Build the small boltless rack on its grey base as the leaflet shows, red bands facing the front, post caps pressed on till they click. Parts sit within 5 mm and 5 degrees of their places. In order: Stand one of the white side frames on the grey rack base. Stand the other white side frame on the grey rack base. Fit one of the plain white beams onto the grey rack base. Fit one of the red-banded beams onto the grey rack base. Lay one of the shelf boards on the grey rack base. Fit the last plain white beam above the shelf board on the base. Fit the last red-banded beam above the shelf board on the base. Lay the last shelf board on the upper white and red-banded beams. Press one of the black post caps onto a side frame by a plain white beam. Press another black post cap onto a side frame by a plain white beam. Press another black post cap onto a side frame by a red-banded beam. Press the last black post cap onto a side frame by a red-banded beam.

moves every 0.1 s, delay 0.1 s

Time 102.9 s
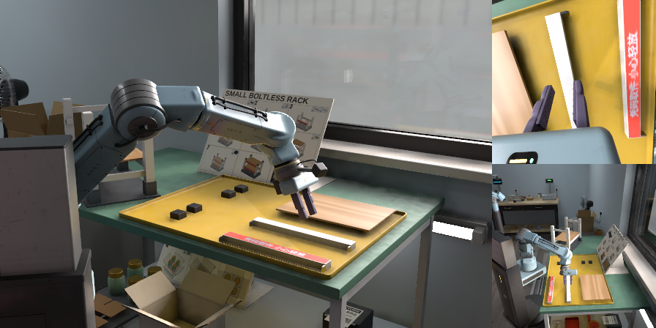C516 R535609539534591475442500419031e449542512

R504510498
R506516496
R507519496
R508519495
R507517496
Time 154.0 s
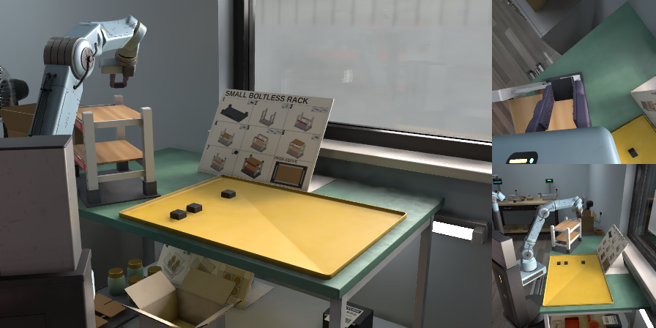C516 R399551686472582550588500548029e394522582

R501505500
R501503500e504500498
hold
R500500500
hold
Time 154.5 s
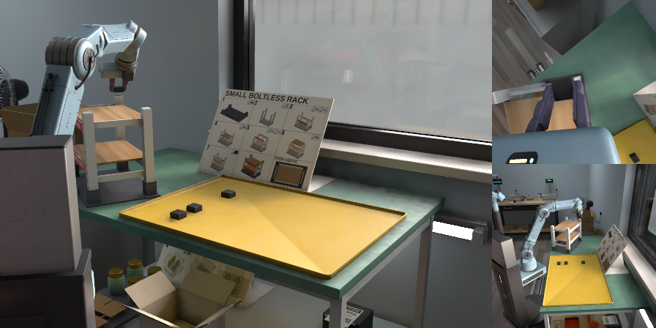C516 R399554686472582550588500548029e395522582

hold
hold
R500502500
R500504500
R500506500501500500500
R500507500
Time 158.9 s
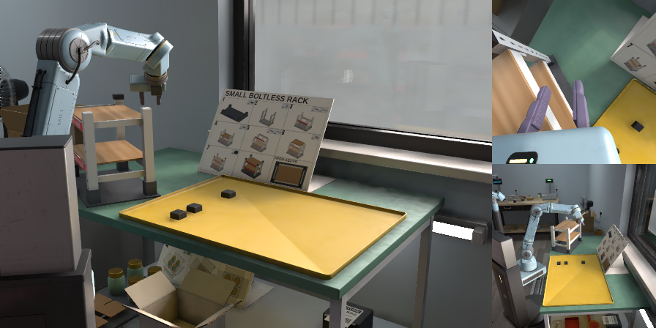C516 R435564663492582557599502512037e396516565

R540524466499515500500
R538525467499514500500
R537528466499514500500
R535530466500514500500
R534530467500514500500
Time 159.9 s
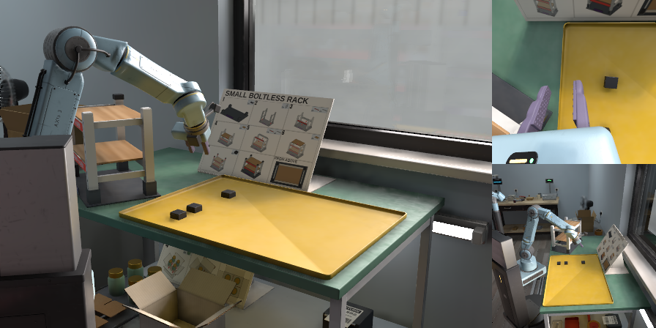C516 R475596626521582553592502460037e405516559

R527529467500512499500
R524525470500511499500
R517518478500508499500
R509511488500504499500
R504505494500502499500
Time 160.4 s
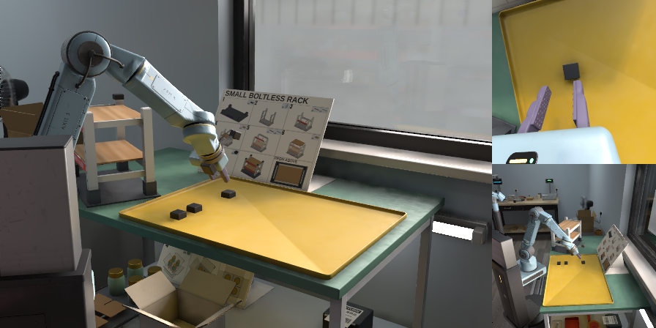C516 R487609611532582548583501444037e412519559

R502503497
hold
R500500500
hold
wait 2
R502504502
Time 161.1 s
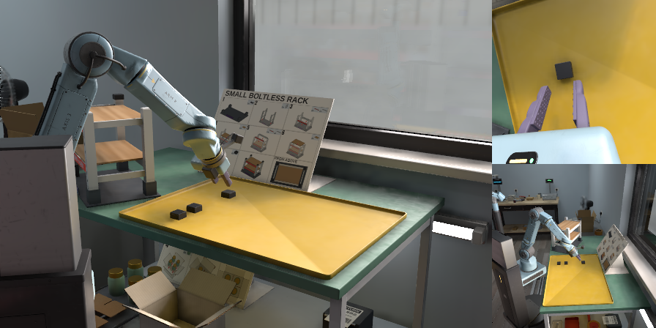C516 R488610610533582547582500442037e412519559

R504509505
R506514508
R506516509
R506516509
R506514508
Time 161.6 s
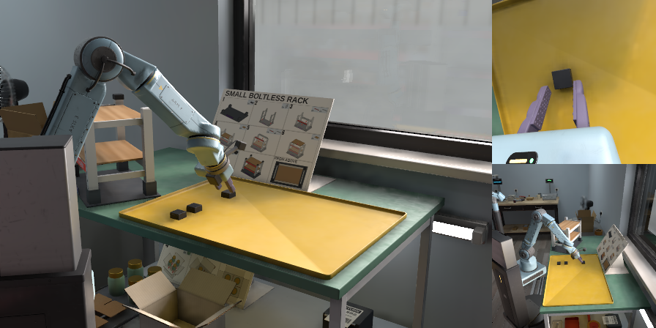C516 R491617614533582547582500442037e419522562

R504510506
R503506504
hold
R500501500
R499500500499500500483
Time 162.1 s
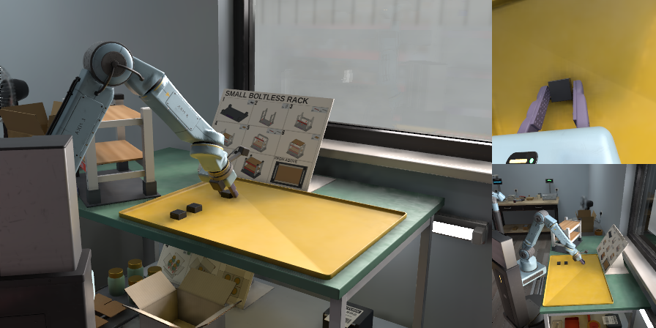C516 R492620616533582547582500443037e422524564

R500500500
R500500500500500500500
hold
hold
hold
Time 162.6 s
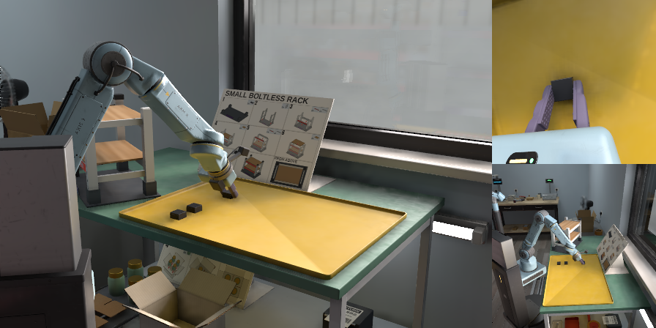C516 R492620616533582547582500442029e422524564

hold
hold
R500497500
R500493500
R499484500
R498476499500499499500
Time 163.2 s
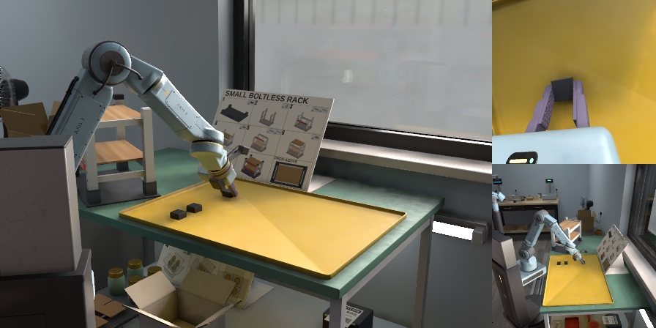C516 R492618616533582547582500442029e419523564

R492469499500496498500
R486465497499492498500
R479464495499488497500
R474464495498485496500
R469463495498483495500
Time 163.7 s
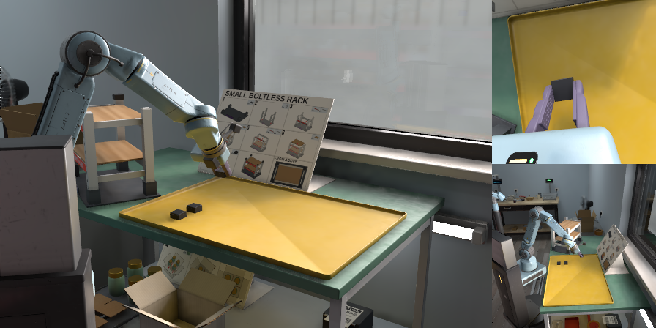C516 R485600614530581550589495455029e405516556

R468463496498482496500
R469462497498482497500
R469460498498482497500
R468458500497482497500
R468458501497482498500
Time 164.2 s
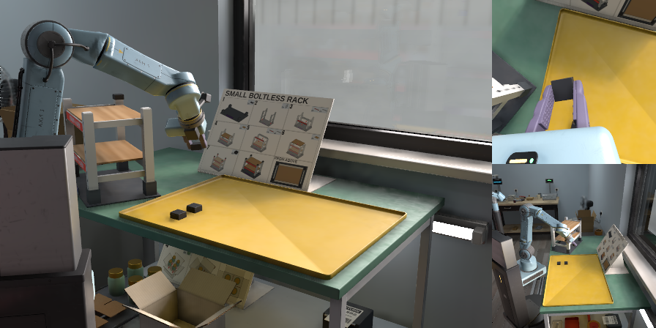C516 R467578612518581555598487487029e389512544

R469457504498483499500
R468455505498483500500
R469459508498483502500
R469464510498483503500
R469470514499483505500
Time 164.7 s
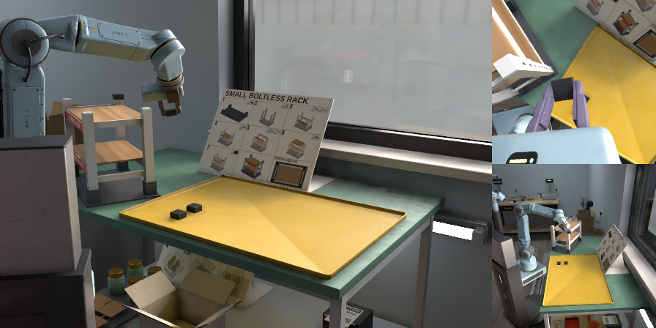C516 R450556614501584555597486519029e383511539

R468478516500483507500
R473490518500485508500
R477498517500487507500
R484507513501491506500
R491512508501495504500
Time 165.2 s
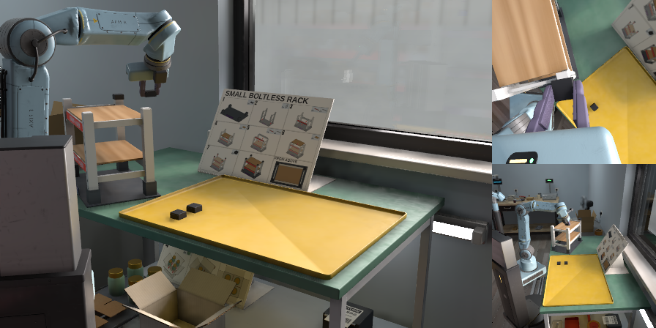C516 R435549622477583551589497545029e386511543

R496512504
R499509502
R499505500
R500503500
hold
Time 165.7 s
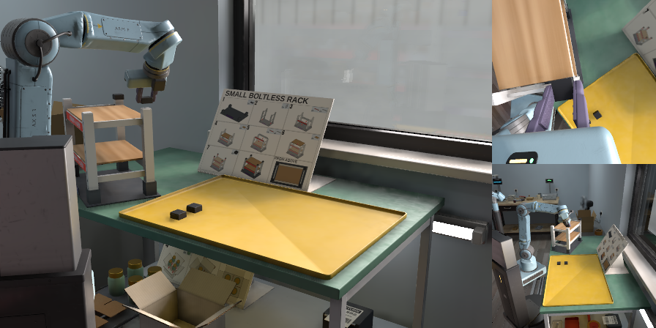C516 R434554623474582551588499547029e386511543

hold
hold
R500501500
R500503499
R500506499500500501500
R501508499
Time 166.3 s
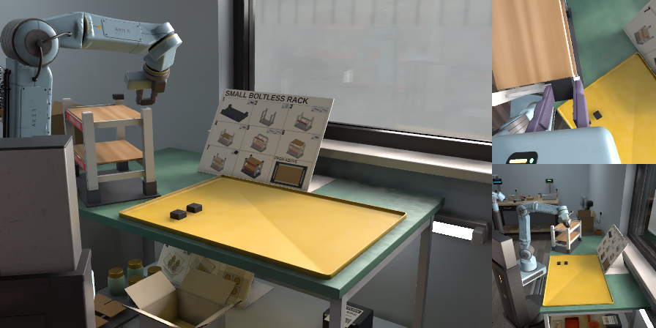C516 R434555623473582551588500547029e386511543

R501508500
R500507499
R500507500
R500507500
R500507501
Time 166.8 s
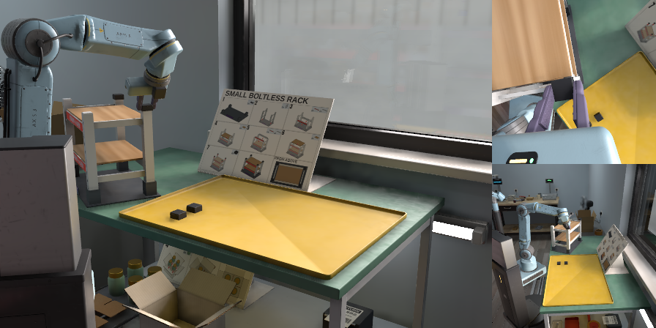C516 R434559623473582551588500547029e387511543

R500506501
R499507502
R500507502
R500507502
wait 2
R500505501
R500503501
R500501500
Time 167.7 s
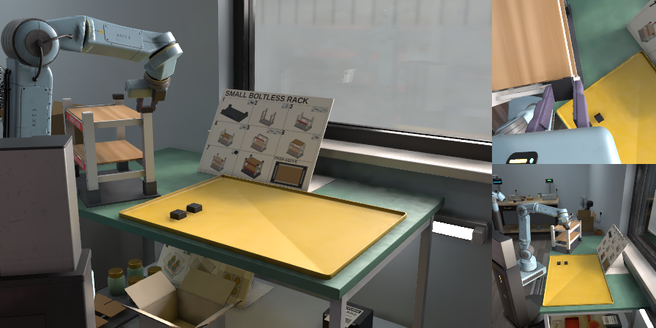C516 R434560623473581551588500547029e386511543

R501499500
R501498500499500500500
hold
hold
hold
R500498500500500501511
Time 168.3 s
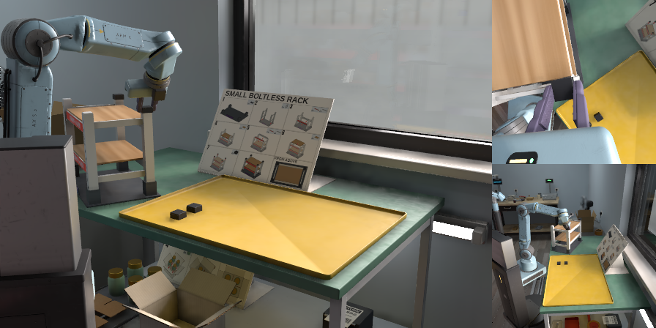C516 R434560623474582551588499547029e386511543

hold
hold
hold
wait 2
R501499500
R501497500
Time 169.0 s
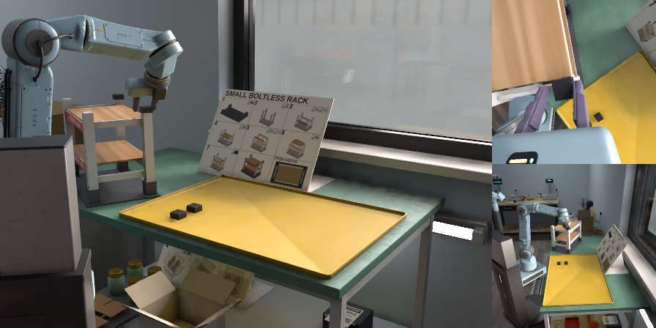C516 R434559623473582551588500547040e387511544

R502492499
R503487497
R503485490499502500500
R502489482498505500500
R501499472497509500500
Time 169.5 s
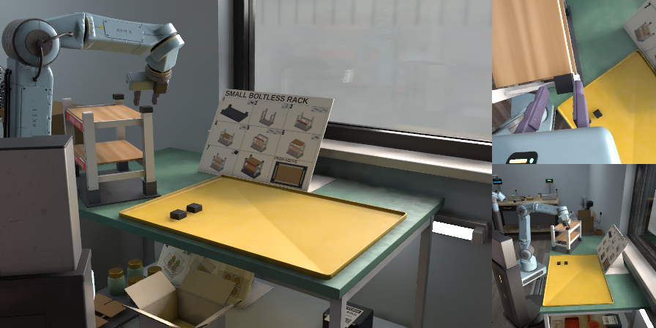C516 R435553620474582550589501545040e385511541

R501512466496512500500
R501522461495515500500
R503528460495516500497e476501482
R505531461495517500500
R507532462495518500500
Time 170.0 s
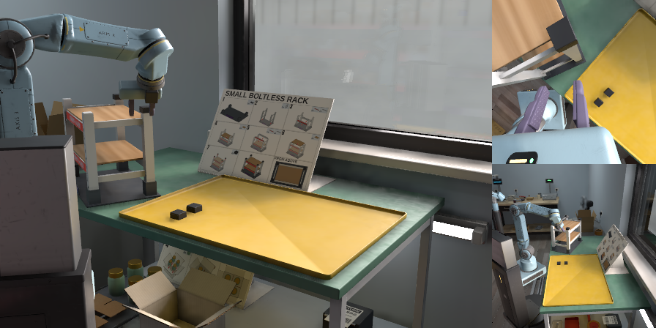C516 R437563600487586549598503520037e374511531

R509532465495518500500
R511532468495518500500
R513533470496518500500
R514533472496517500500
R516534475496517500500
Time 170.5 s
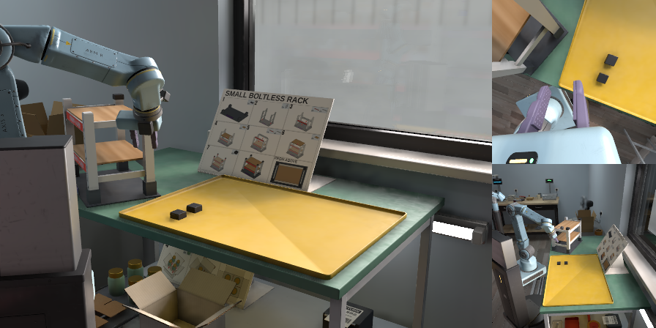C516 R442579584501590544599504489037e370512529

R518535479496518500500
R520535481497518500500
R522535483497518499500
R521533486497516499500
R519529490498513499500
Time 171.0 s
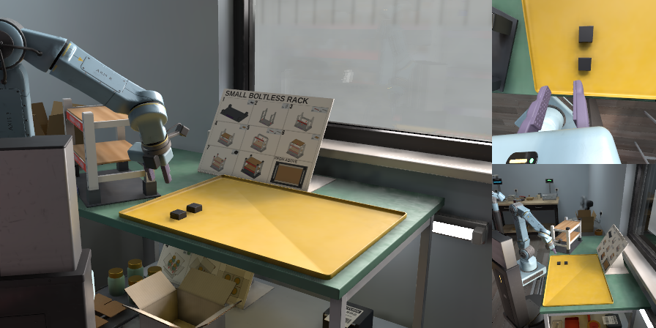C516 R454601571516592535589502454037e380511535

R514521494498509499500
R508512496499506500500
R504505498
R503503500500502500500
hold
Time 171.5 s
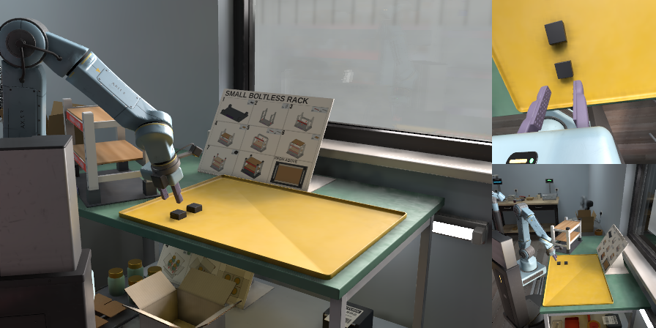C516 R459609569521593531582501443037e386511538

hold
hold
R501504501
R502510503
R503516505499500499500
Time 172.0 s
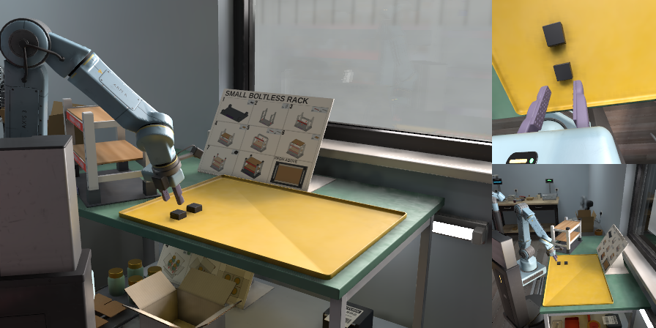C516 R460611569521593531582500442037e388511539

R503519507
R504518507
R504516505
R502512503
R501508502
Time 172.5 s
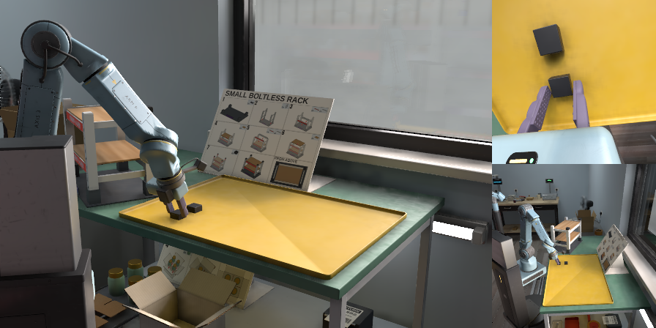C516 R461620573522593530582499442037e396513544

hold
hold
hold
R501500501500500500483
hold
R500500500
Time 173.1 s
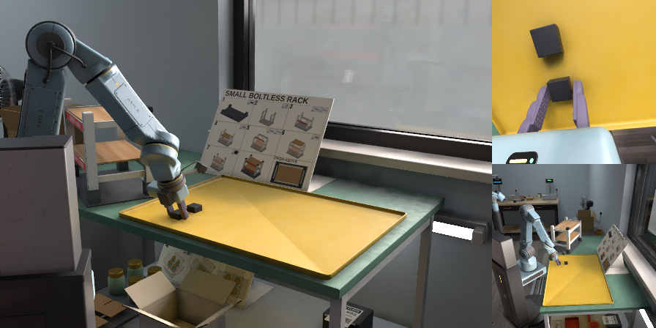C516 R462621573522593530582499442031e398513545

hold
hold
hold
hold
hold
R500497500
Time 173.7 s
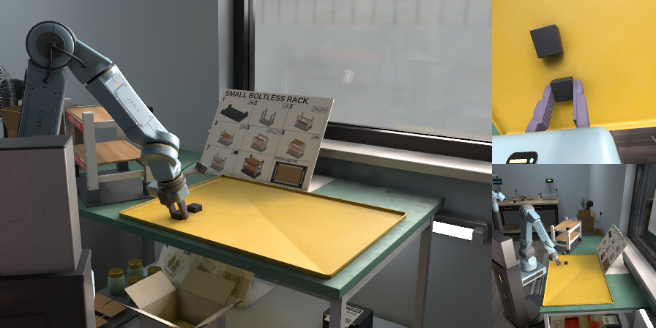C516 R462621573522593530582499442029e398513545

R500493500
R500485501
R498477502501499500500
R494470506501496499500
R489466510501492498500
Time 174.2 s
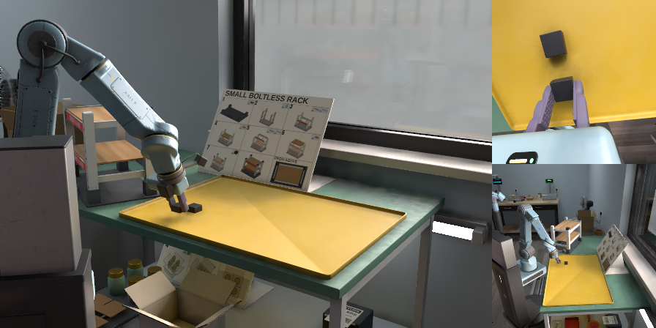C516 R461613573522593531582499443029e389511541

R483464516501488498500
R478463520502485498500
R475463523502483497500
R473464522502482497500
R471463522501482497500e475502487
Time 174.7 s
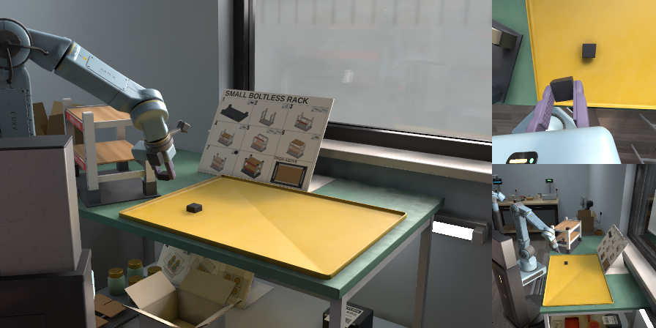C516 R450593583518591538594496467029e373511531

R470464521500482498500
R469463520500482498500
R468462519500483499500
R467463518499483499500
R465463517499482500500
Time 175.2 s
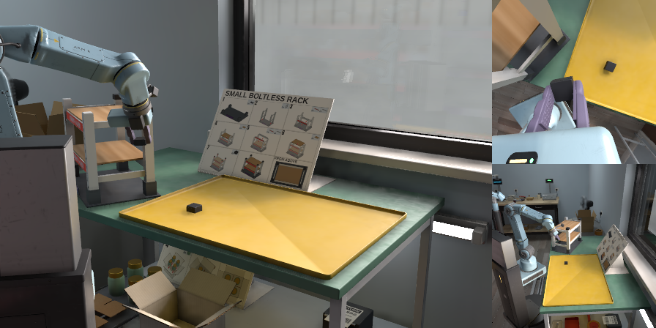C516 R432572594508590542600492499029e363513524

R464464514499483501500
R463464514498483501500
R462468513497483502500
R461472512497484503500
R463482510497485503500
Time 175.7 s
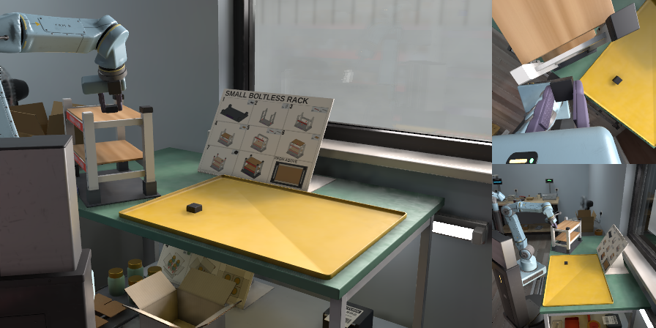C516 R412553601494592539595493531029e362514519

R466492508498487504500
R477503506498491503500
R486509503499495502500
R494510502
R498508500500499501500
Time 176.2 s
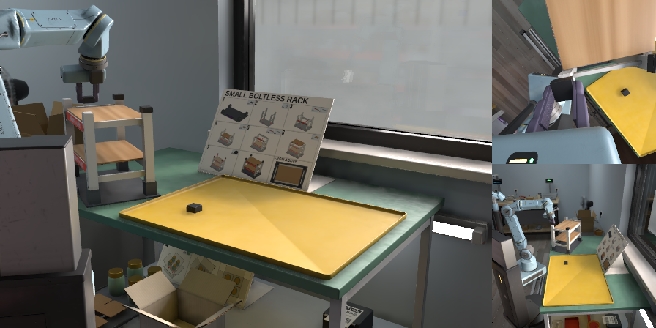C516 R399552604483593534588499547029e363514518

R500506500
hold
hold
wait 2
R500502500
R500504500
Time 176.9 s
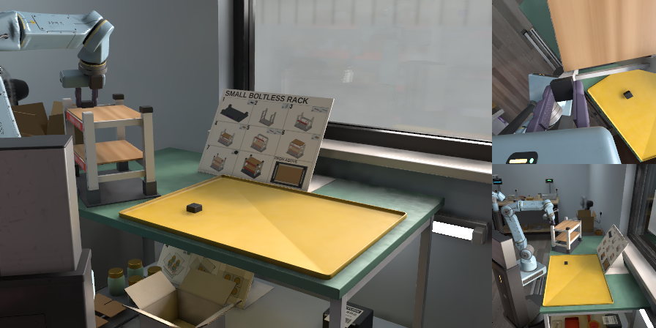C516 R399554603483593534588499547029e363514518

R501506500499501499500
R501508500
R500508500
R500507500
R500507500
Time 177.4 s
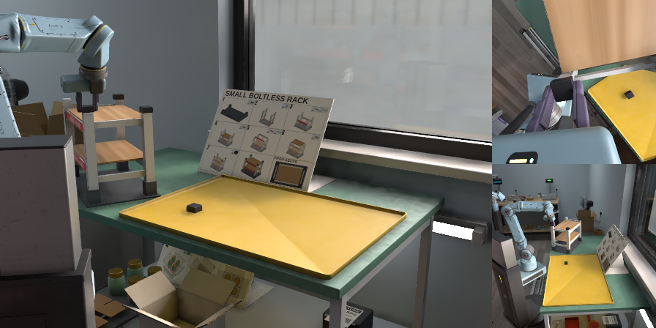C516 R399558603484593533588499547029e363514518

R500508500
R500507501
R500506501
R500507501
R500508502
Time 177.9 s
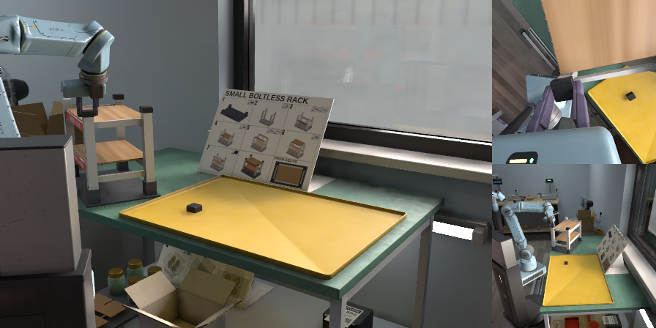C516 R399560603484593533588499547029e363514518

hold
hold
hold
R500505501
R500503501
R500501501
R500499500
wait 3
R500499500500500500511
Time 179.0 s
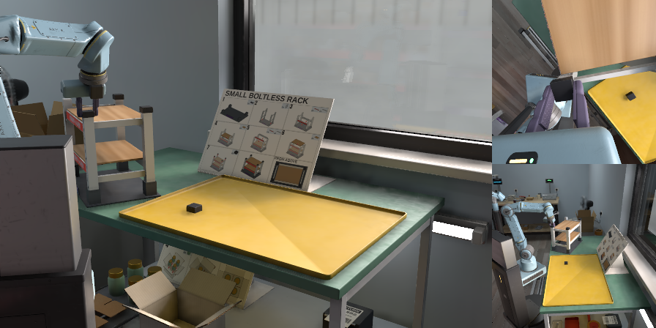C516 R399560604484593533588499547029e363514518

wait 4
R500500500
hold
hold
R501498500
R502495500
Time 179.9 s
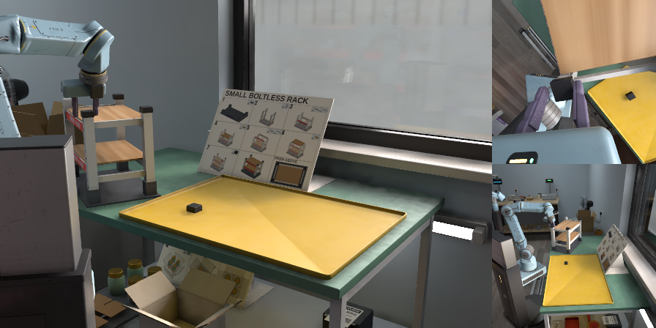C516 R399560604484593533588499547040e363514518

R503490500500499501500
R505485500500500501500
R512483498500503499500
R521484495501506496500
R532494492502510494500
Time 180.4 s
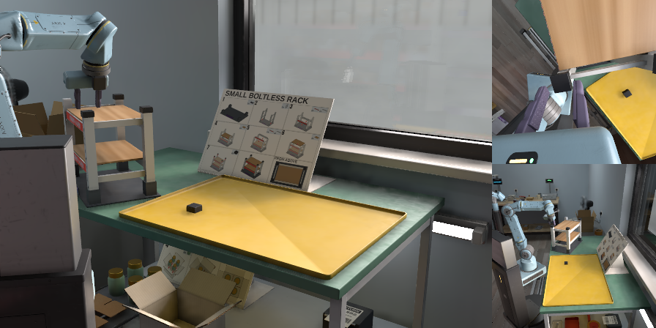C516 R403553603485593534590498544040e364514520

R539506491503513493497e494501505
R541519490503514494497
R542530489503515495500
R540536488504516496500
R538539488505516497500
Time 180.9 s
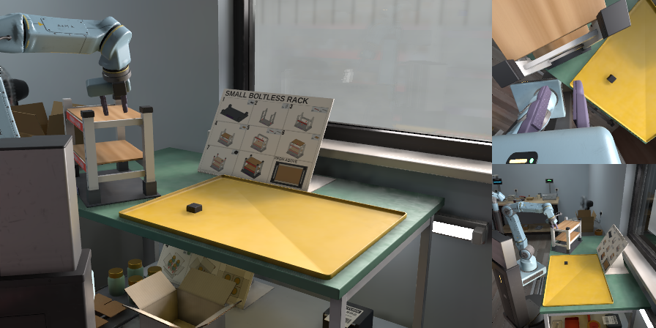C516 R425561598504592540597487520037e363514522

R537541487506517498500
R537541486506517499500
R535540485506518500500
R534539485506518501500
R532539485506518502500
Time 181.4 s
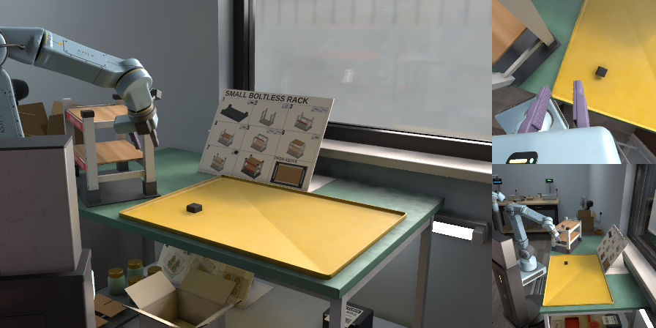C516 R445583591519587546598485487037e370512528

R531537485506518502500
R530536484506519503500
R528535485506518503500
R524531486505516503500
R520527487504514503500
